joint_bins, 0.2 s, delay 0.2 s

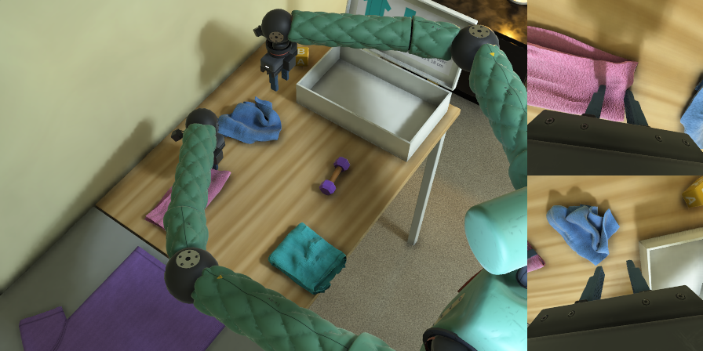R joints 84 44 -84 78 85 -91 30, 930 -349 163, 0 0 -100, 7 -100 0, 41. L joints 82 10 -96 61 86 -79 60, 950 -59 19, 1 0 -100, 15 -99 0, 34. Torso joints 645. Base. Camera 0 697 1670, 41 -42 -81, -75 -66 -4

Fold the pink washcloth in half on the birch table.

128 128 128 128 128 128 128 94 128 129 128 130 127 128 128 48 128 128 128 128
